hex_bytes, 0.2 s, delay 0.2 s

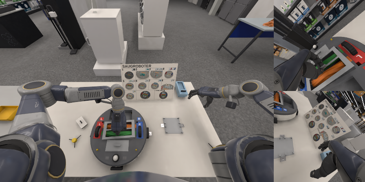R 384 498 304, 0 100 0, -70 0 71, 82, tips 15 -2 125, 24 95 125, 6 95 125, -10 41 66, -22 39 60. L -106 557 154, 3 100 -3, 1 3 100, 0, tips 16 -38 124, 24 -54 125, 9 -52 125, -10 -43 56, -22 -42 51. Base. Head 0 52. Camera 666, 0 79 61, 100 0 0

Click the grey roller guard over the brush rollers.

8008008008008008002638008008008008008008008008008008008008008008007FF80783C800800800FFF800800800800800800800800800800800800800800800800800800800800
